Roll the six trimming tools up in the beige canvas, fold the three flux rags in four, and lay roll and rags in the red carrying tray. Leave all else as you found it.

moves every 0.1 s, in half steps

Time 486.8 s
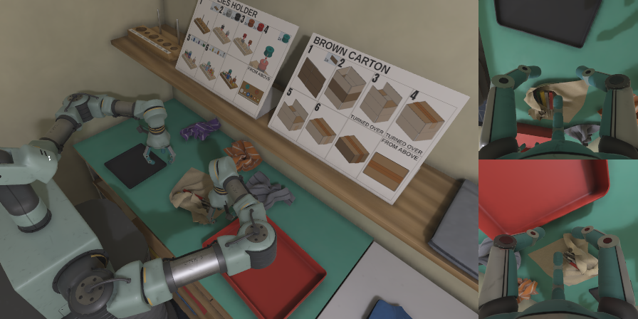C546 R500736410500600500403500525050t500467647i529516647m472516647e522668344 L437732474500600500493500600062t500540646i534480647m466481646e365678481

R501498496 L585500418500466500500t500498500i499501500m501501500
L580502421500468500500t500496499i495503499m505503499
L577502424500472500500t500501501i501500501m499499501
L572504427500476500500t500498500i496502500m504502500
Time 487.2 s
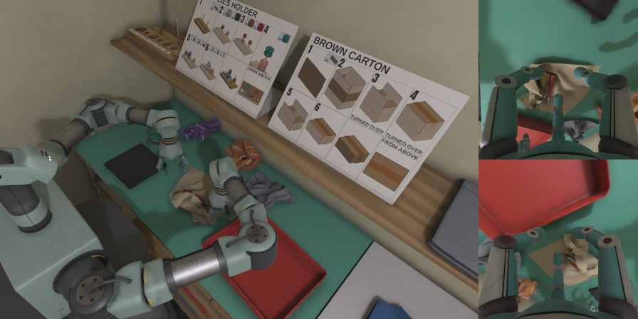C546 R500736410500600500403500525050t500467647i529516647m472516647e522668343 L450733461500600500475500597056t500537646i530482646m469482646e381680479

L570506429500480500500t500501501i501500501m499499501
L565506432500484500500t500496499i496503499m504503499
L563510435500488500500t500499500i501499500m499500500
L558520439i501499500
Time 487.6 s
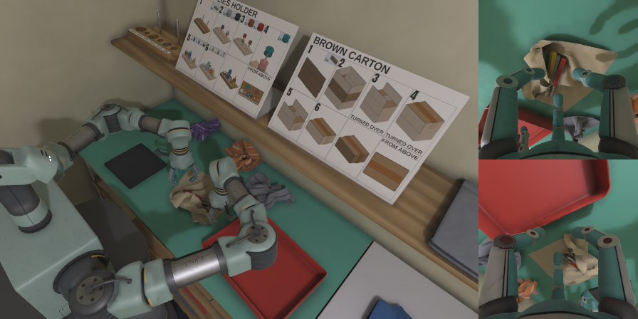C546 R500736410500600500403500525050t500467647i529516647m472516647e522668343 L461735450499600500467500594052t500535646i529483646m471483646e394682474

L553532444m499499501
L543540452
L532542464
L517530477
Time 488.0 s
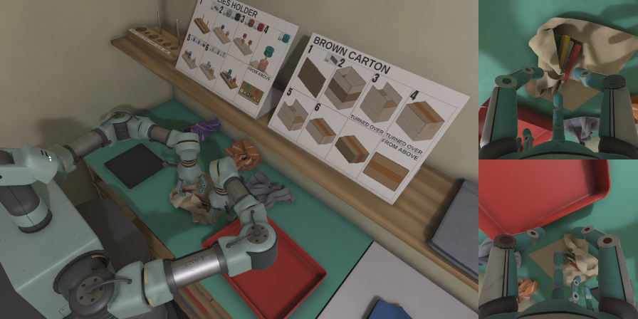C546 R500736410500600500403500525050t500467647i529516647m472516647e522668343 L468741443499600500466500594054t500535646i530483646m470483647e403687470

L508516489
hold
hold
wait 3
L496498501
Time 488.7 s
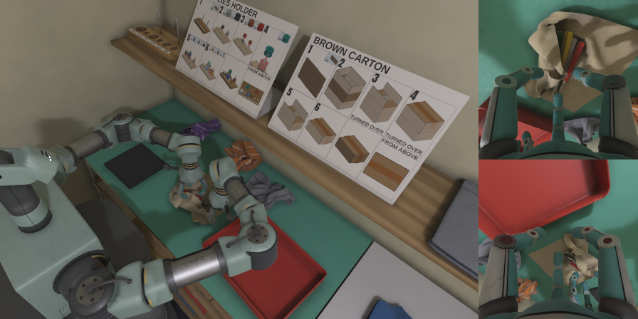C546 R500736410500600500403500525050t500467647i529516647m472516647e522668343 L469743442499600500466500594054t500535646i530483646m470483647e405688469

hold
hold
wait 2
L496502499t500498500i497502500m503502499
L498508500t500494499i492505498m509505498
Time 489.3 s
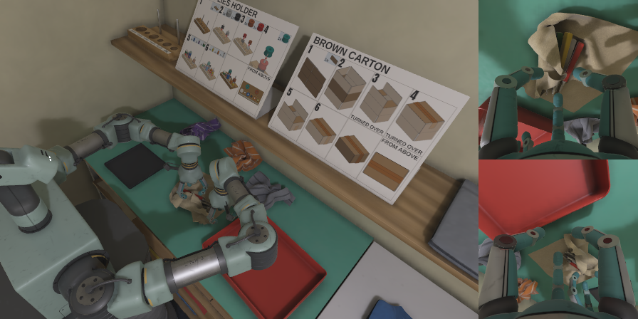C546 R500736410500600500403500525050t500467647i529516647m472516647e522668343 L469743442499600500466500594053t500535646i529483646m470483647e404688469

L498516500t500498500i497502499m504502499
L498522500t500491498i490506497m511506497
L498528500t500499500i500500501m501500500
L498528500t500495499i494503499m506503499
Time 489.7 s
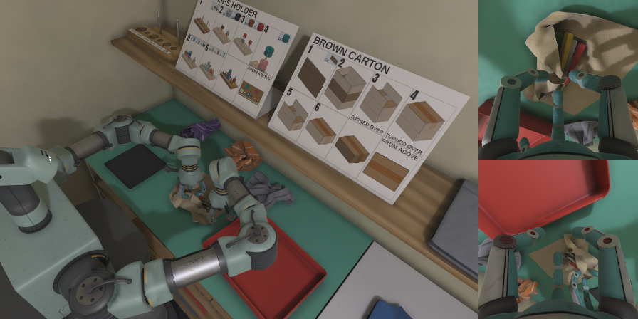C546 R500736410500600500403500525050t500467647i529516647m472516647e522668343 L469746442499600500466500594036t500528645i522487644m479488645e404691469

L498524500t500502501i504497502m495497502
L498518500
hold
L498504500t500501501
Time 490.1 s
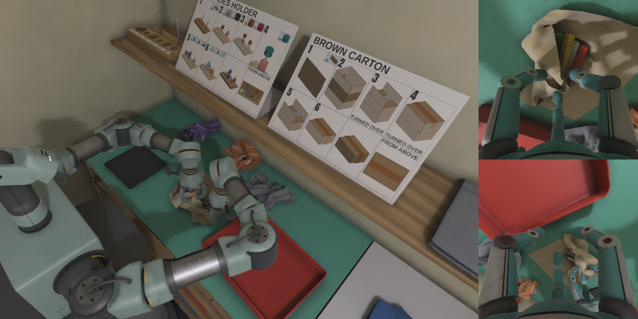C546 R500736410500600500403500525050t500467647i529516647m472516647e522668343 L469750442499600500466500594042t500529646i525485646m475485646e404693468

Li501500500
hold
hold
Lt500495500i496502500m504503500
hold
